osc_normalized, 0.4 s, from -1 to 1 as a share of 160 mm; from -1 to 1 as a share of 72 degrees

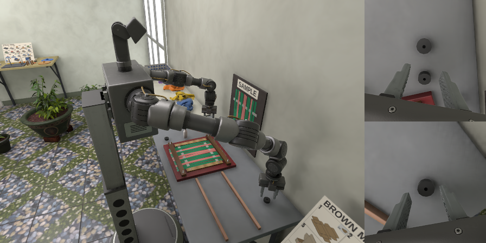R 586 -463 48, 0 0 -100, 80 -61 0, 49. L 642 255 86, 0 0 -100, 84 -55 0, 50. Base. Camera -61 -970 908, 32 80 -51, 92 -38 -3

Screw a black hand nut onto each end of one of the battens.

[0.000, 0.000, 0.000, 0.000, 0.000, 0.000, 0.10, 0.050, 0.151, -0.181, 0.001, -0.005, 0.186, 0.09, 0.000, 0.000, 0.000]
